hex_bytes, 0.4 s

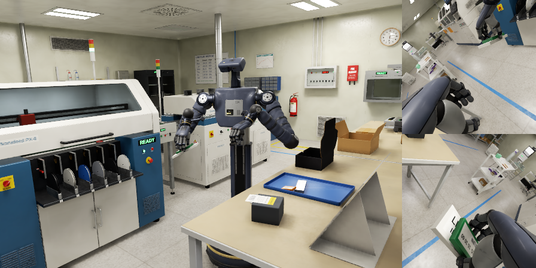R -108 417 1746, 0 100 1, -32 1 -95, 50, tips 15 15 124, 21 83 125, 4 79 125, -13 74 121, -27 88 110. L 198 380 1700, -12 99 -6, 89 13 44, 30, tips 15 -24 124, 21 -69 125, 4 -70 125, -12 -69 122, -28 -72 109. Base. Camera 1428, -1 19 98, 100 3 0

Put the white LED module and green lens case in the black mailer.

800800800800800800A11800800800800800800800800800800800800800800800800800800800800800B0380080080080080080080080080080080080080080080072B800800
